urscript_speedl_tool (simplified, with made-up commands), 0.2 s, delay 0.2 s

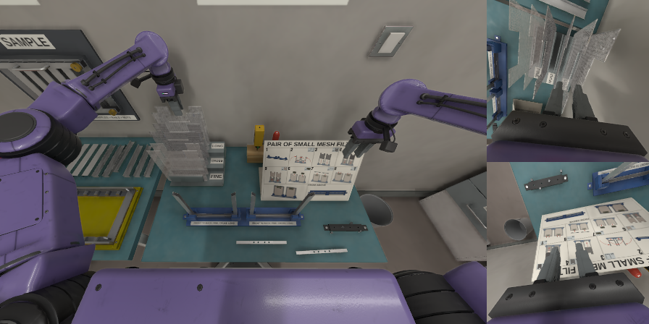R 375 439 347, 0 100 0, -100 0 0, 31. L -252 399 529, 0 100 8, -11 -8 99, 22. Base. Head 0 55. Camera 1450, 0 82 57, 100 0 0

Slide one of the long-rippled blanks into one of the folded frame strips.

right: speedl(in_tool([0.000, 0.000, 0.000, 0.00, 0.00, 0.00]), a=5)
right: rq_move(170)
left: speedl(in_tool([0.001, -0.007, 0.054, 0.00, 0.00, 0.00]), a=5)
left: rq_move(194)
set_base([0.000, 0.000, 0.00])
set_head([0.00, 0.00])
